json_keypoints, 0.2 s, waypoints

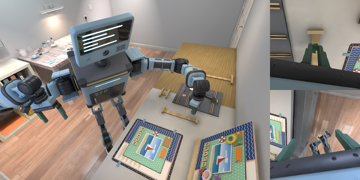R 302 -338 246, 21 13 -97, -48 -85 -22, 110. L 530 425 81, 0 0 -100, 36 -93 0, 16. Base. Camera 958 -168 819, -71 32 -63, 46 89 -7
{"right": {"points": [276.2, -353.3, 361.9, 333.3, -283.1, 259.8, 270.7, -393.5, 231.6]}, "left": {"points": [530.3, 425.7, 200.8, 536.4, 408.8, 80.8, 523.3, 442.1, 80.8]}, "base": [0.0, 0.0, 0.000]}

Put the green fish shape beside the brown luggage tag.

{"right": {"points": [275.6, -354.2, 361.8, 333.0, -283.1, 260.4, 271.3, -393.7, 231.2]}, "left": {"points": [562.3, 313.1, 202.9, 558.7, 297.3, 83.1, 565.0, 327.5, 82.8]}, "base": [0.3, 0.2, 0.000]}
